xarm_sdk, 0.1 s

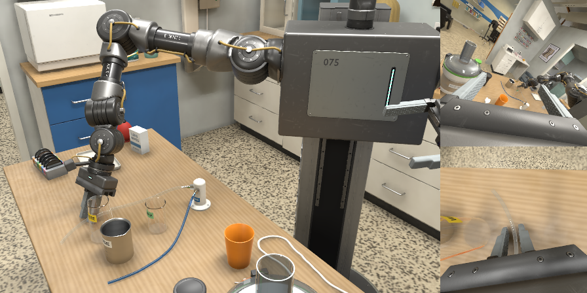R 305 -663 15, 41 -21 -89, -45 -89 0, 21. L 420 49 364, 26 -96 -7, -88 -27 39, 110. Camera 1096 -141 665, -87 -17 -45, -19 98 -1
right.set_servo_cartesian([304.6, -662.7, 15.3, 179.9, -27.7, -26.9])
right.set_gripper_position(165)
left.set_servo_cartesian([420.3, 49.3, 364.5, 100.2, -66.8, 6.0])
left.set_gripper_position(850)

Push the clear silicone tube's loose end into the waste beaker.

right.set_servo_cartesian([304.7, -662.8, 16.1, 179.9, -27.8, -26.9])
right.set_gripper_position(3)
left.set_servo_cartesian([420.4, 49.1, 364.4, 100.2, -66.8, 6.0])
